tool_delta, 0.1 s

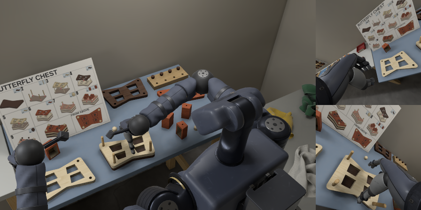R -112 1070 871, 0 100 0, -39 0 92, 96, tips 15 -13 123, 24 106 124, 6 106 125, -10 40 64, -22 39 59. L -376 895 613, 0 100 0, 66 0 -75, 31, tips 15 -24 124, 21 -70 125, 4 -70 125, -12 -71 122, -27 -72 109. Base. Camera 1147, 1 71 71, 100 -1 0

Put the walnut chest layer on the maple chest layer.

R499502469500500500500t500500500i500499501m500500500r500500501l500500500 L500500500500500500501t500500500m500500500r500500500l500500500 B500500500
